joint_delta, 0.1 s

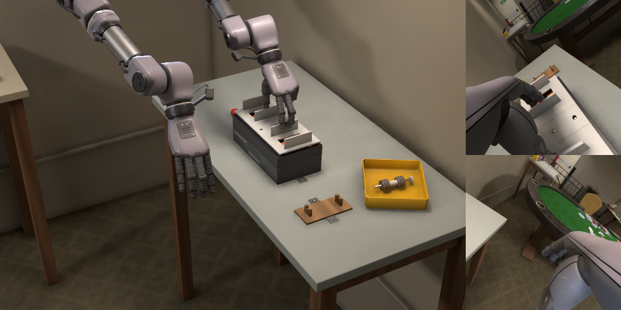R joints 41 -18 26 147 35 -151, 621 44 166, 0 0 -100, 100 0 0, 96, tips 15 -12 123, 26 105 124, 5 106 125, -16 106 122, -40 102 103. L joints -16 9 94 3 -41 11, 376 336 124, 0 -1 -100, -99 -12 0, 87, tips 14 3 124, 25 -99 125, 5 -99 125, -12 -43 56, -28 -40 51. Torso joints 761. Base. Camera 1942 -349 1124, -79 28 -55, 35 94 -2

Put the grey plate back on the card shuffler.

R501500499500499501500 L503498488499510499485t502476501i499513502m500509500r500500500l500500500 B500500500
